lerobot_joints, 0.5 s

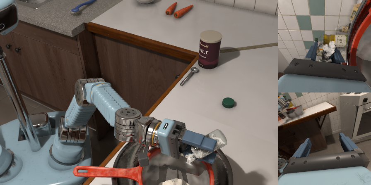R joints 0 -38 -18 119 42 60 106, 337 -281 936, 73 64 -26, 64 -76 -10, 94. L joints -1 16 -12 57 87 -36 -28, 624 578 1093, 64 77 4, -11 14 -98, 46. Torso joints 244. Camera 1061 351 1681, -76 12 -64, 20 98 -5
{"right_j1.pos": 0.1, "right_j2.pos": -37.8, "right_j3.pos": -17.7, "right_j4.pos": 119.3, "right_j5.pos": 41.9, "right_j6.pos": 59.9, "right_j7.pos": 106.2, "right_grip.pos": 100, "left_j1.pos": -0.5, "left_j2.pos": 16.4, "left_j3.pos": -11.8, "left_j4.pos": 56.8, "left_j5.pos": 86.8, "left_j6.pos": -36.3, "left_j7.pos": -28.2, "left_grip.pos": 49, "t1.pos": 243.8}

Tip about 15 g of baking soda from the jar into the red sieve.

{"right_j1.pos": 0.1, "right_j2.pos": -37.9, "right_j3.pos": -17.8, "right_j4.pos": 119.3, "right_j5.pos": 41.9, "right_j6.pos": 59.9, "right_j7.pos": 106.1, "right_grip.pos": 100, "left_j1.pos": -3.8, "left_j2.pos": 15.3, "left_j3.pos": -13.8, "left_j4.pos": 62.0, "left_j5.pos": 70.4, "left_j6.pos": -35.7, "left_j7.pos": -23.3, "left_grip.pos": 38, "t1.pos": 243.8}
